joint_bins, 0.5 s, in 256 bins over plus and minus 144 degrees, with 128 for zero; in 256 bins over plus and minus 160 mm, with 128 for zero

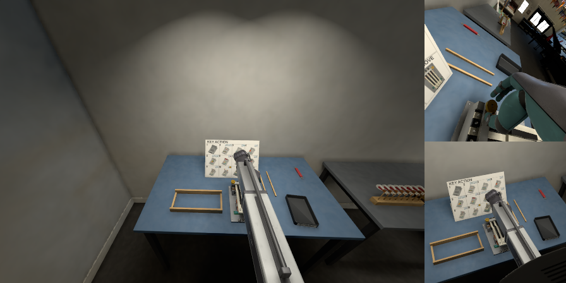R joints -2 86 180 -31 -95 107, 698 -75 115, 3 8 -100, -26 -96 -8, 34, tips 15 23 122, 24 72 123, 6 72 123, -8 31 78, -18 32 70. Torso joints 693. Base. Camera 43 174 872, 83 2 -56, 3 -100 0

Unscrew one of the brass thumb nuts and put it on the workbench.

130 128 172 139 114 158 95 128 128 128 128 128 128 128 128 128 128 128 128 128 128 128 128 128 128 128
